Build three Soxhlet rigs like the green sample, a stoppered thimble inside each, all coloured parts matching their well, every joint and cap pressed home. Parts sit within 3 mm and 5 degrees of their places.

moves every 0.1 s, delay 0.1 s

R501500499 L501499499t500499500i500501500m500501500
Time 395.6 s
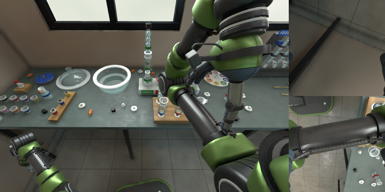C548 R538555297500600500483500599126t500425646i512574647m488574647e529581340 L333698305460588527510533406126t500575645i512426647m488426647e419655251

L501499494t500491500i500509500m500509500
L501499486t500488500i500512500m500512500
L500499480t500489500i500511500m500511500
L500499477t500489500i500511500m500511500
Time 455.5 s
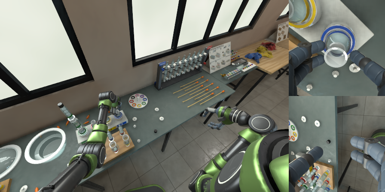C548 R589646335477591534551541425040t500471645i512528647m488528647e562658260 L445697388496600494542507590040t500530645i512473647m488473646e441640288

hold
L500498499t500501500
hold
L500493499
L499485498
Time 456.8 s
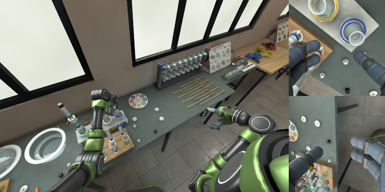C548 R589646335477591534551541425040t500471645i512528647m488528647e562658260 L442680376498600497545504589049t500534645i512468647m488468646e439647278

L484489418
L484490418499501500500
L484492418
L484493418499500501500
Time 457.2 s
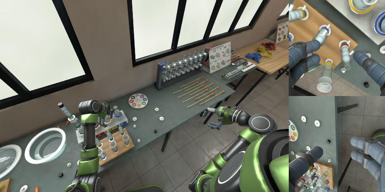C548 R589645335477591534551541425040t500471645i512528647m488528647e562658260 L437676351499600498546502589049t500534645i512468647m488468646e438656259

L485495418499499502500
L486498420498497502500
L488506429497497502500
L490516442496496501500
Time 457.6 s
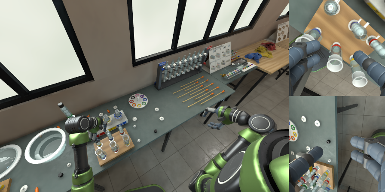C548 R589645336477591534551541425040t500471645i512528647m488528647e562658261 L432674326497600498545503589049t500534645i512468647m488468646e440660237

L493523460496497500500
L495525477
L498521489
L499514495
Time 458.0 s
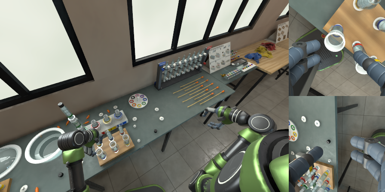C548 R589645336477591534551541425040t500471645i512528647m488528647e562658261 L429680311497600494542507590049t500534645i512468647m488468646e443659223

hold
hold
hold
hold
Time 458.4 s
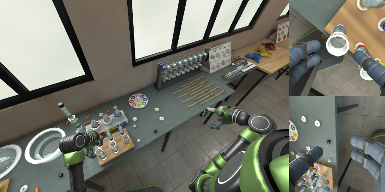C548 R589646336477591534551541425040t500471645i512528647m488528647e562658261 L429683310497600493542507590049t500534645i512468647m488468646e444659221

L500511500499500500500
L500521501
L500529501
L500529500
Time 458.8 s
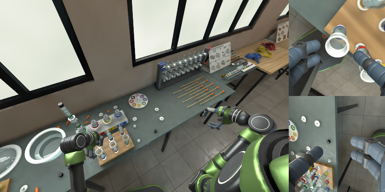C548 R589646336477591534551541425040t500471645i512528647m488528647e562658261 L429686310497600492542508590049t500534645i512468647m488468646e444659221

L500521499
hold
hold
hold
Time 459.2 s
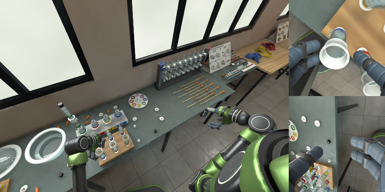C548 R589645336477591534551541425040t500471645i512528647m488528647e562658261 L429693311497600492542508590049t500534645i512468647m488468646e445659218

hold
hold
Lt500495500i500505500m500504500
hold
Li500505500m500504500
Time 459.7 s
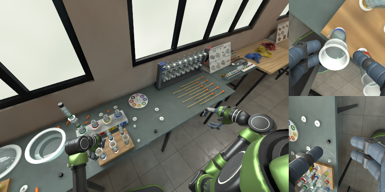C548 R589646336477591534551541425040t500471645i512528647m488528647e562658261 L429694311497600492542508590045t500531645i512470647m488469646e445659218

Lt500495500i500505500m500504500
Lt500495500i500505500m500504500
Li500505500m500504500
Lt500495499i500505499
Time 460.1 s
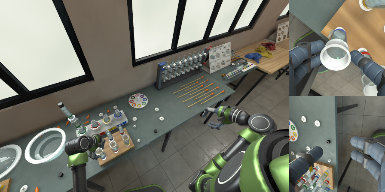C548 R589646336477591534551541425040t500471645i512528647m488528647e562658261 L429694311497600492542508590036t500527646i512474647m488473646e445659218

Lt500481493i500515495m500514496
Lt500468485i500525490m500524491
Lt500465482i500528488m500528489
L499494499i500529488m500528489
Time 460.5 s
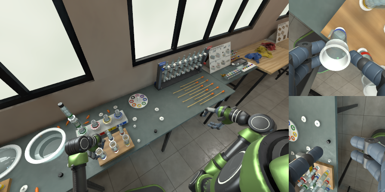C548 R589646336477591534551541425040t500471645i512528647m488528647e562658261 L429694311497600492542508590032t500524644i512475646m488474646e445659218

L500483499t500467484
L500471500t500468484i500530488
L500460502501501501500
L501451512501502501500
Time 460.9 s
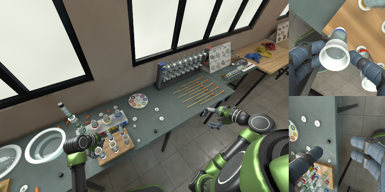C548 R589645336477591534551541425040t500471645i512528647m488528647e562658261 L429689311497600492542508590032t500524644i512475646m488474646e444659219

L503442526501504502500
L505438542500505502500
L505439555499505504500
L505443565499505507500
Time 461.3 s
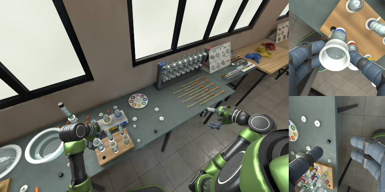C548 R589645336477591534551541425040t500471645i512528647m488528647e562658261 L430671320494600494546508589032t500524644i512475646m488474646e441660233

L504449571499504512500
L506455575500503512500
L510462578502502508500
L515468580504500501500
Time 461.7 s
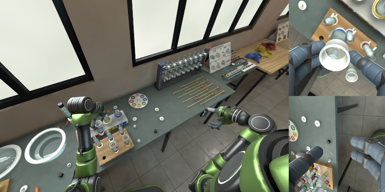C548 R589645336477591534551541425040t500471645i512528647m488528647e562658260 L432656342483598493548515586031t500524644i512475646m488474646e438655261

L519474581505500495500
L521480581505499492500
L523486580504498490500
L522495573502498491500
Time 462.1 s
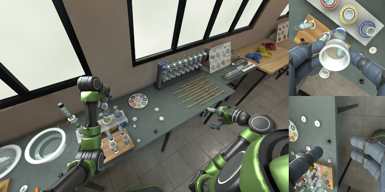C548 R589645335477591534551541425040t500471645i512528647m488528647e562658260 L438648368487599496548510587031t500524644i512475646m488474646e439644283

L519507560500497492500
L514518543498497494500
L508525524
L503523510499499497500
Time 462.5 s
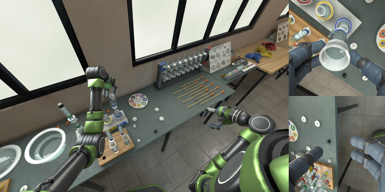C548 R589646335477591534551541425040t500471645i512528647m488528647e562658260 L444650386495600494546508588031t500524644i512475646m488474646e440633296

hold
L499507499
hold
hold
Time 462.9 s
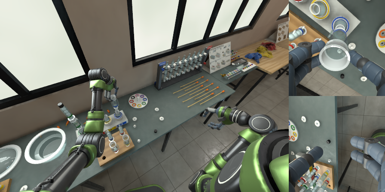C548 R589645335477591534551541425040t500471645i512528647m488528647e562658260 L445655388497600494546507589031t500524644i512475646m488474646e440633297

hold
hold
L500501499499500501500
L500503499
L500504499
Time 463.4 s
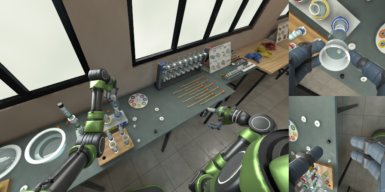C548 R589645335477591534551541425040t500471645i512528647m488528647e562658260 L445655388496600493546508589031t500524644i512475646m488474646e440633297

L500505499499500501500
L500505499
L500505499t500468485m500529488
L499506499499500500500
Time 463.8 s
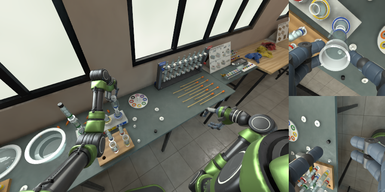C548 R589645335477591534551541425040t500471645i512528647m488528647e562658260 L445657388495600492546509588031t500524644i512475646m488474646e440633297

L499506499
L499507499
L499506499
L499507498
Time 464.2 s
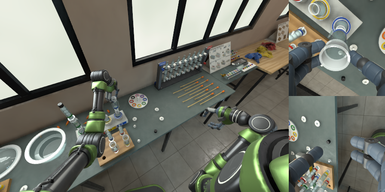C548 R589645335477591534551541425040t500471645i512528647m488528647e562658260 L445659388495599491546510588031t500524644i512475646m488475646e440633297

L499507498
L499507498
L499507499
L499507499
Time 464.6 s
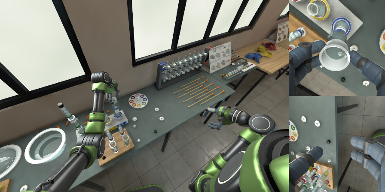C548 R589645335477591534551541425040t500471645i512528647m488528647e562658260 L445662388495600491546510588031t500524644i512475646m488475646e440633296

L500507499
L500507499
L500507498
L499507498
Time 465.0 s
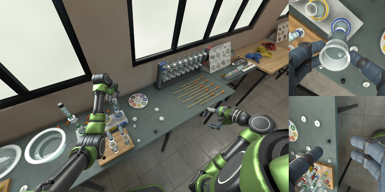C548 R589645335477591534551541425040t500471645i512528647m488528647e562658260 L445664389495600491546510588031t500524644i512475646m488475646e440634295

L499507498
L499509498
L499511499
L499513499
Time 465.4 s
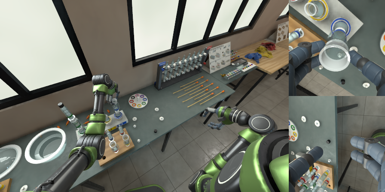C548 R589646336477591534551541425040t500471645i512528647m488528647e562658261 L445665389495600492546509588031t500524644i512475646m488475646e440634296

L499515499
L499517498t500467484i500529489m500527491
L499519498
L499500501500500500500
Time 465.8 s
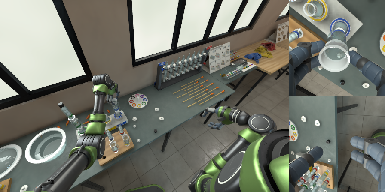C548 R589646336477591534551541425040t500471645i512528647m488528647e561658261 L445666390495600492546509588031t500523643i512475646m488474645e440634297

hold
hold
hold
hold
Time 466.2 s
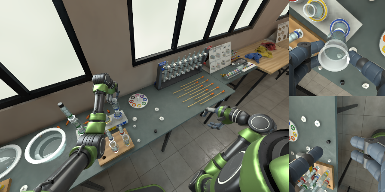C548 R589646336477591534551541425040t500471645i512528647m488528647e562658260 L445665390495600492546510588031t500523643i512475646m488474646e441634296

hold
L499501497t500471486i500527490m500526491
L499500498t500486495i500513497m500512497
L499499499t500501500i500500501m500500501
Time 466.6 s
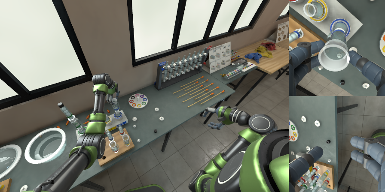C548 R589645335477591534551541425040t500471645i512528647m488528647e562658260 L445665390495600492546510588032t500523643i512475646m488474646e440634296

L499497499t500502500i500498500m500498500
L500490499t500502500i500497500m500497500
L500481498t500503500i500497500m500497500
L500470495503500499500t500506501i500494500m500494500
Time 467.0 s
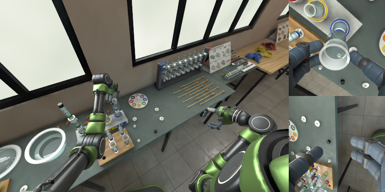C548 R589645335477591534551541425040t500471645i512528647m488528647e562658260 L445664389495600492546509588038t500526644i512472647m488471646e441634296

L500465489505500499500t500507501
L502469474507501498500m500498500
L503479457507501498500t500503501
L505494438506501498500t500502501
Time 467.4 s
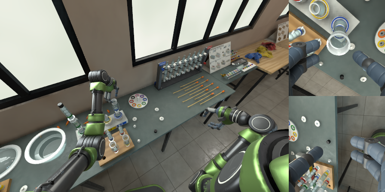C548 R589645335477591534551541425040t500471645i512528647m488528647e562658260 L446654385496600497546504589049t500533645i512467647m488466646e440635294

L505508425
L505519419502500499500
L504527417500499499500
L504531417498499500500
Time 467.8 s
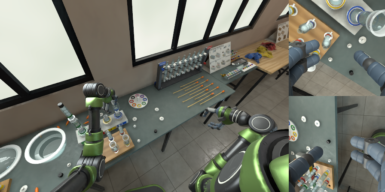C548 R589645335477591534551541425040t500471645i512528647m488528647e562658260 L447656363498600503547499588051t500534646i512466647m488467646e441647278

L504534418496498500500
L503536420495498500500
L503538423495497500500
L502541433495497500500
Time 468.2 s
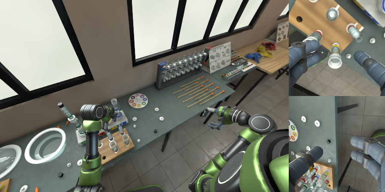C548 R589645336477591534551541425040t500471645i512528647m488528647e562658260 L448667338498600500545501589051t500534646i512466647m488467646e441657253

L502543446495498500500
L501540465495498500500
L500533481
L500521493
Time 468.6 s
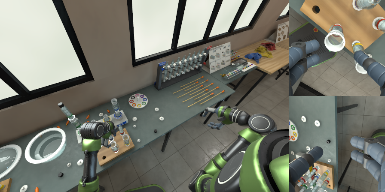C548 R589645336477591534551541425040t500471645i512528647m488528647e562658261 L448680322498600495542506590051t500534646i512466647m488467646e441660232

L499511497
hold
hold
hold
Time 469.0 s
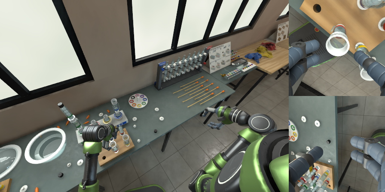C548 R589646336477591534551541425040t500471645i512528647m488528647e562658261 L448684321498600493542507590051t500534646i512466647m488467646e441660229

hold
L500510501500500501500t500499500i500501500
L500520502
L500528501
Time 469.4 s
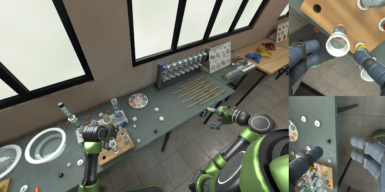C548 R589645336477591534551541425040t500471645i512528647m488528647e562658261 L448685321497600493542507590050t500534646i512467647m488467646e441660229

L500527500
L499520499
hold
L499504499
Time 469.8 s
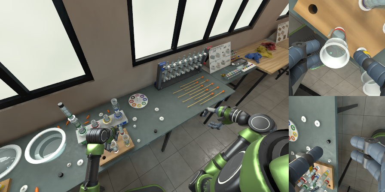C548 R589645336477591534551541425040t500471645i512528647m488528647e562658261 L448693322497600493542508590050t500534646i512467647m488467646e441660227

hold
hold
Lt500496500i500505500m500504501
Lt500495500m500505500
Lt500495500i500506500m500505500
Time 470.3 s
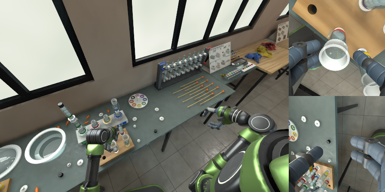C548 R589646336477591534551541425040t500471645i512528647m488528647e562658261 L448694322497600493542507590046t500532646i512469647m488468647e441660226

Lt500495500i500506500m500505500
Lt500495500i500506500m500505500
Lt500495500i500506500m500505500
Lt500494498i500505498m500505499
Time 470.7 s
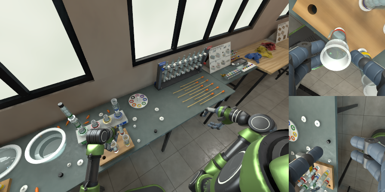C548 R589645336477591534551541425040t500471645i512528647m488528647e562658261 L448694322497600493542507590036t500527646i512475647m488473647e441660226

Lt500480492i500516494m500515495
Lt500468485i500525490m500525491
Lt500465482i500529488m500528489
L500497499m500529489
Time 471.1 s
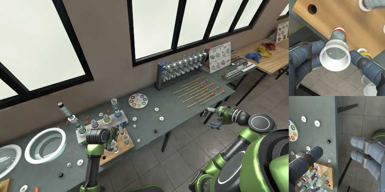C548 R589646336477591534551541425040t500471645i512528647m488528647e562658261 L448694322497600493542507590032t500524644i512476646m488474646e441660226

L500489499
L500478500t500467484
L498466500
L495457502501500501500
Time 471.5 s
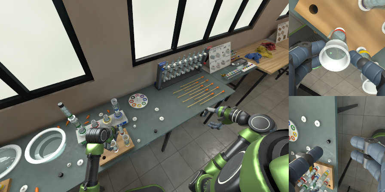C548 R589645336477591534551541425040t500471645i512528647m488528647e562658261 L448690322497600493542508590031t500524644i512476646m488474646e441660227

L484447507502499502500
L473440514501498504500
L460437522501496505500
L453439529500495506500
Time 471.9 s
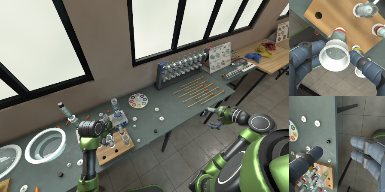C548 R589645336477591534551541425040t500471645i512528647m488528647e562658261 L443674325494600495541507591031t500524644i512476646m488474646e441660234

L449445538502495504500
L447451545505497501500
L446459552507499499500
L446466557507501499500
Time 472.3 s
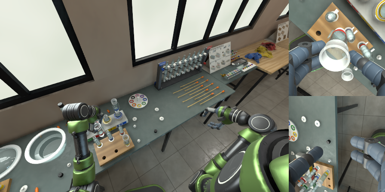C548 R589646336477591534551541425040t500471645i512528647m488528647e562658260 L428657337491600497536506593031t500524644i512476646m488474646e438657254

L446474559503503499500
L448481559500505499500
L454493551496507498500
L463504540494507497500
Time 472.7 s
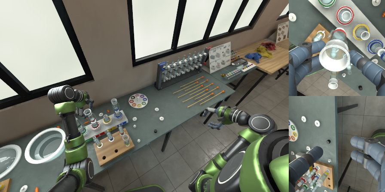C548 R589645336477591534551541425040t500471645i512528647m488528647e562658260 L412649356493600500539503592031t500524644i512476646m488474646e429649273

L476515525494506497500
L488520512495504497500
L496516503
hold
